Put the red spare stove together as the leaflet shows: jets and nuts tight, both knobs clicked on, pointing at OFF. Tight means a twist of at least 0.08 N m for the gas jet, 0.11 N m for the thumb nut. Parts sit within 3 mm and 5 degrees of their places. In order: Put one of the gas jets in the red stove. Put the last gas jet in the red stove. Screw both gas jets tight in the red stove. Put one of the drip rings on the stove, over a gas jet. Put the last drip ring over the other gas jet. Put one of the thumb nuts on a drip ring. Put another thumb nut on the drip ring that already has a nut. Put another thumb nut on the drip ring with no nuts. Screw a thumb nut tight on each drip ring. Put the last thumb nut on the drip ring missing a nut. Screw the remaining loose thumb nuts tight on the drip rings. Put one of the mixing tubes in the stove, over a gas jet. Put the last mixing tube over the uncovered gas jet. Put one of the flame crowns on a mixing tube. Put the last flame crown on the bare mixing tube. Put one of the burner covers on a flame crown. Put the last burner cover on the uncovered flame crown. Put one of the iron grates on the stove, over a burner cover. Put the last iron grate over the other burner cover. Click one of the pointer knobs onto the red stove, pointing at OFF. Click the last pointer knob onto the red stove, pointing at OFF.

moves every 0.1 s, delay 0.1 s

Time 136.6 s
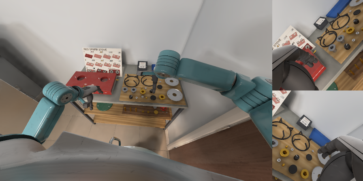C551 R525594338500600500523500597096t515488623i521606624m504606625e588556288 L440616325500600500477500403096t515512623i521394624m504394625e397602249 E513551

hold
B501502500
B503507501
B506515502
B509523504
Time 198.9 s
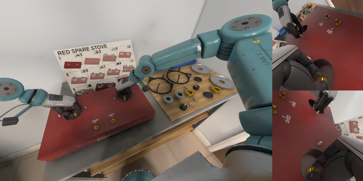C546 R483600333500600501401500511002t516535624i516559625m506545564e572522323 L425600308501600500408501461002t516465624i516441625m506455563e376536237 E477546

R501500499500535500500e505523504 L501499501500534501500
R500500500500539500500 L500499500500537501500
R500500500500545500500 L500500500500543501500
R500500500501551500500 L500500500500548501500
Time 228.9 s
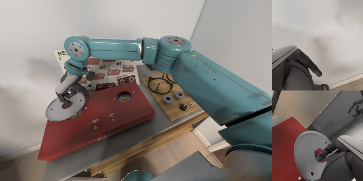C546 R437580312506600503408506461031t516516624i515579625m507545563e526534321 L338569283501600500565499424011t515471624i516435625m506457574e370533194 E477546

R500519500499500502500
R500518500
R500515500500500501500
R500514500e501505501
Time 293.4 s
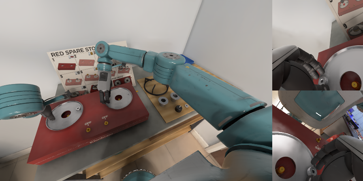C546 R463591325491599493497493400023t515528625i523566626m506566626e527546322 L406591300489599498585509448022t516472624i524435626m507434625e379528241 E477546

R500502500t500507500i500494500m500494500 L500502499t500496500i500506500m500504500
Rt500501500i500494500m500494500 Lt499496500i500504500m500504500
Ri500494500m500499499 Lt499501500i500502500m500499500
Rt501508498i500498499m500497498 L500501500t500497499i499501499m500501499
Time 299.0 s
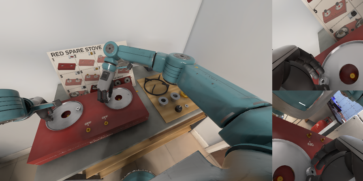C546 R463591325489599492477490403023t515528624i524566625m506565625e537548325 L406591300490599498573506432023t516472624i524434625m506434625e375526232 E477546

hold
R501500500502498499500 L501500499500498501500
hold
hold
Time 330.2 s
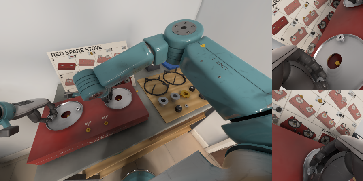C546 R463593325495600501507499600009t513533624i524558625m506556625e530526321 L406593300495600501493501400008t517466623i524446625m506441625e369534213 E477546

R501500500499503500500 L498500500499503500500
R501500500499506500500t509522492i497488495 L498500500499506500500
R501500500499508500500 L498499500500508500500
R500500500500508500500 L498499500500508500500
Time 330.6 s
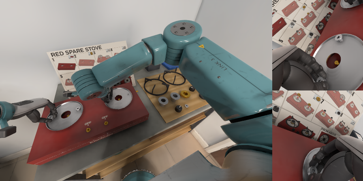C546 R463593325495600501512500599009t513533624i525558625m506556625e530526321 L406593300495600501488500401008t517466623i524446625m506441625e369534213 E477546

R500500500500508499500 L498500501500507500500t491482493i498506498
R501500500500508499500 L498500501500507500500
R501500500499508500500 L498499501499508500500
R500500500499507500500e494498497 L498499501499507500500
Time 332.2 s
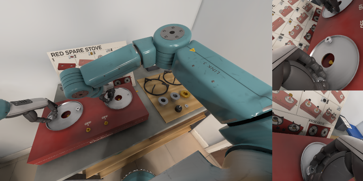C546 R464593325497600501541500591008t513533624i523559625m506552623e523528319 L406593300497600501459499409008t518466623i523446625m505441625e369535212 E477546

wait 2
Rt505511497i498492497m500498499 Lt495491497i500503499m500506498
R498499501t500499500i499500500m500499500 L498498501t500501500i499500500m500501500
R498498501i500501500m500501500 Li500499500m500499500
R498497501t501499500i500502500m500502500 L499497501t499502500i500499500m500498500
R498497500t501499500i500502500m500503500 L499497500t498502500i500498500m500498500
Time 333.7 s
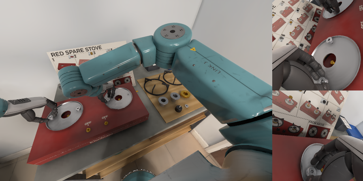C546 R463592325497600501542501591022t515528624i524565626m506566625e523527319 L406592300496600501458499409016t518469623i523440625m505436625e369535212 E477546

R500499500499491504500 L500499501499491504500
R500497500501475503500 L500498500501474504500
R500496500503461502500e530490509 L500497499503461503500
R500498500504455502500e537491510 L500498500504456502500
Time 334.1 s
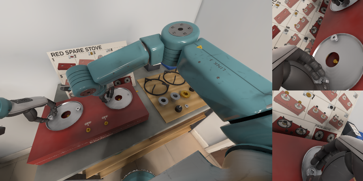C546 R463591325492600499519502598022t515528624i524565626m506565625e528526321 L406591300491600498481497402016t518469623i523440625m505436625e370534213 E477546

R501501500504454502500 L500500501505454501500e505493525
R501504500504453502500 L500503501505452502500
R501504500503460502500 L501503501504459502500i500500501
R500503500501477501500 L501503500502477501500
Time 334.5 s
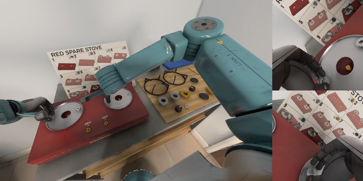C546 R463591324490600499454496589022t515528624i524565626m506565625e544524325 L405591300490599499545504411016t518469623i523441625m505436625e371531223 E477546

hold
R499500500 L499501499500499500500
hold
Li500502499
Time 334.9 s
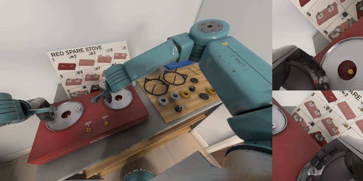C546 R463592325490599499443496582022t515528624i524565626m506565625e550526326 L406592300489599499556505418016t518469623i523440626m505436625e373531229 E477546

hold
R500501500501500500500t500504500i500495500m500496500 L500501500500500499500t497503501m501505500
R500502501502500498500 L500503501501500497500i500501500
R500503501502500496500t500504500i500494500m500496500 L500503501502500496500m501505500
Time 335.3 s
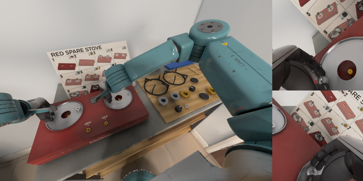C546 R463592325490600499444495582018t515530624i524563626m506563625e550526326 L406592300490600499556504418016t517471624i524440625m506439626e373531229 E477546

Rt500499500i500494500m500496500 Li501500500
Ri500499500m500496500 Lt500492498i500503499m500503498
Rm500496500 L501501500t501483495i499507497m499507496
R500501500500502500500m500495500 L501501500500502500500t502479493i498509496m499509495
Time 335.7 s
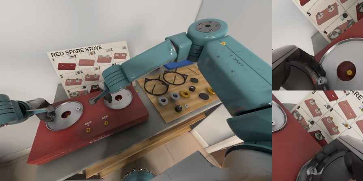C546 R463592325493600501443496582015t515529624i524559626m506558625e548526325 L406593300493600500557504418014t515470624i524442625m506441625e372532227 E477546

R500501500500505500500m500498500 L500500500500505500500t501485496i498506498m500507497
R500500500499507500500t501508498i499494498m500498498e492497498 L500500500500507500500m500508497
R500500499499508499500t502516496i498491497m500495497 L500500500499508500500
R500500499500508499500t503522493i498488496m500491495 L500500500499508499500i499506498
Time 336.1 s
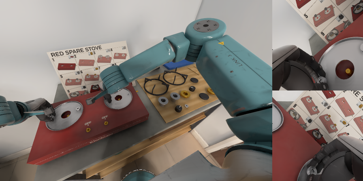C546 R463593325494600500450496586012t514530624i524559626m506557625e547525325 L406593300493600501550504414011t516468624i523442625m506441625e372533226 E477546

R500500500500508500500 L500500500500508499500
R500500500500508500500t504521492i498487495m499490495 L500500500500508500500
R500500500499508500500 L500500500500508500500
R499500500499507500500m499492496 L500500501500507500500
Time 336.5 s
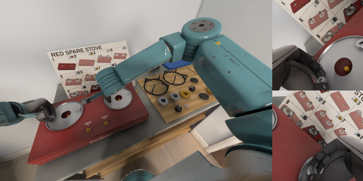C546 R463593325494600501460497592008t513533624i525558626m506555624e543525325 L406593300494600501540503408011t516468624i523442625m506442625e371533222 E477546

R499500500500504500500
Lt499485495
Lt499483494i499507497m500508496
Lt499480493i499508497m500509496
Rt507520493i496487495 Lt499479492i498509497m500510495
R499499500500502500500 L501500500500503500500i498508497
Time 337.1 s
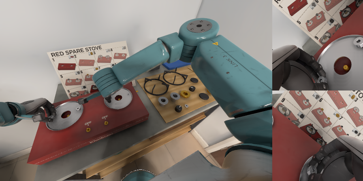C546 R463593325495600501465497594008t512533623i525558625m506554624e542525325 L406593300494600501535503407010t516468624i524443624m506442625e371534221 E477546

R499499500500505500500 L501500501500505500500
R499500500499506500500 L501500501500506499500
R500500500499506500500 L501500501499506499500
R500500500500505500500 L501500501500505500500
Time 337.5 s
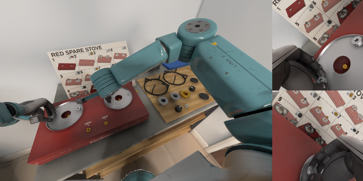C546 R463593325495600501470498595008t512533623i524558625m506554624e540525324 L406593300494600501530503405010t516467624i524443624m506442625e370534219 E477546

hold
Rt509520493
hold
hold
L501500501499503499500
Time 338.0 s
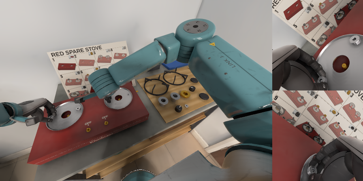C546 R463593325495600501474498597008t512533623i524558625m506554624e539525324 L406593300494600501526503404010t516467624i524443625m506443625e370534218 E477546

L501500501499505499500
Rt510521492i497486494m500494497 L501500500500507500500e500496496
L502500500500507500500t498480493m500509496
hold
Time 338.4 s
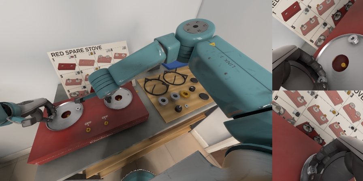C546 R463593325495600501474498597008t512533623i524558625m506554624e539525324 L406593300494600501520502402010t516467624i524443625m506443624e370534217 E477546

L502500501
hold
Rt511521492
hold
L502500500500502500500
L502500500500505500500t496480492m499508496
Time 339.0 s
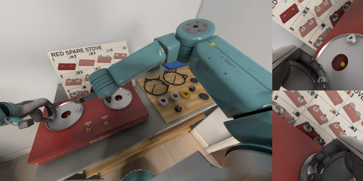C546 R463593325495600501474498597008t512533623i524558625m506555624e539525324 L405593300495600501517502402010t516468624i524442625m506443625e370533216 E477546

L502500500500507500500
L502500501500507500500
L502500501500505499500
Rt512521492i496485494 L501500501500503499500
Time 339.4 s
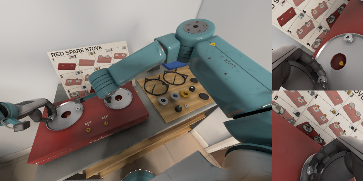C546 R463593325495600501474498597008t513533623i524558625m506555624e539525324 L406593300494600501510502401009t516467624i524442625m505443624e370534215 E477546

hold
hold
L502500501499503500500
L502500501499506500500
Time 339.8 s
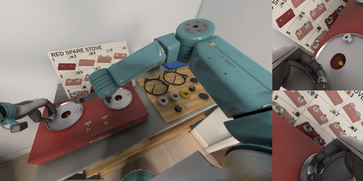C546 R463593325495600501474498596009t513533623i524559626m506555624e539525324 L406593300495600501508502400009t516467623i524442625m505443624e370534214 E477546

L502500501500507500500
L502500501500507500500t495481493i498510497
hold
hold
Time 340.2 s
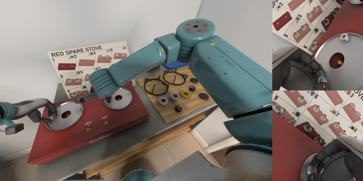C546 R463593325495600501474498596009t513533623i523559626m506555624e539525324 L406593300495600501500501400009t516467623i524442625m505444624e370534214 E477546

hold
R499498500t507511497i499492497m500497499 L502499500t497490497i499505498m500503499
R499496500t499500500i500499500m500499500 L502498500t500499500i500499500m500499500
R499495500t500499500i500501500m500501500 Lt500501500
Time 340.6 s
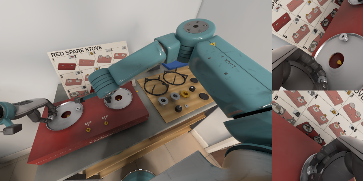C546 R463593325495600501474498596010t513532624i524559626m506555624e539525324 L406593300495600501499501400010t516468624i523442625m505444625e370534213 E477546

R499494500t500499500i499502500m500501500 L502497500t500501500i500499500m500498500
R500493500t501499499i499502499m500502499 L502497500t499502500i500498500m500498500
R500495500t501498500i500503500m500503500 L501497500t499502500i500497500m500498500
Rt501497500i500504500m500505500 Lm500499499
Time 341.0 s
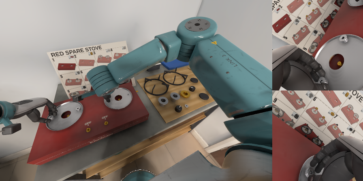C546 R463590325495600501474498597013t512531623i523561625m506557624e539524324 L406592300495600501498501400016t516470624i523440625m505440625e370534214 E477546

R500499500t502499500i500504500m500506500
Rt502500501i500502500m500505501 Lt500499500i500499500
Lt500499500i500498500m501497501
Lt499500500
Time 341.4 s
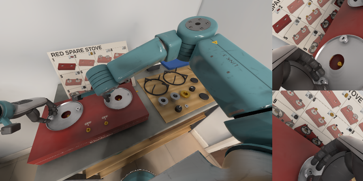C546 R463590325495600501474498597020t514529624i523565625m506564625e539524324 L406592300495600501498501400018t516471624i524437625m505439624e370533213 E477546

Rm500501500 L500500500499500501500m501497501
L499500500499501503500m501498500
L499501500499489504500
L500502500501467503500e503503523
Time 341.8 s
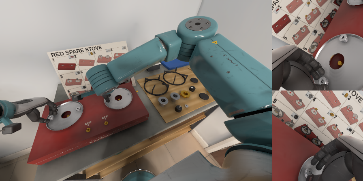C546 R463590325495600501474498597021t514529624i523565625m506565625e539524324 L405592300492600500499500400020t515471624i524436625m506436625e370533214 E477546

L501501500503462502500
L501499501503477501500
L500499500
hold
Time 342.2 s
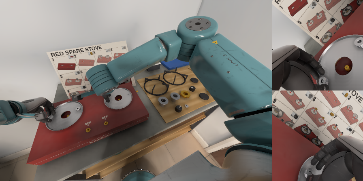C546 R463590325495600501474498597021t514529625i523565625m506565625e539524324 L406592300490600499538503407021t515471624i524436625m506435625e371534222 E477546

L500501500500500501500
hold
L500500500
Lt500498500i500502500m500502500
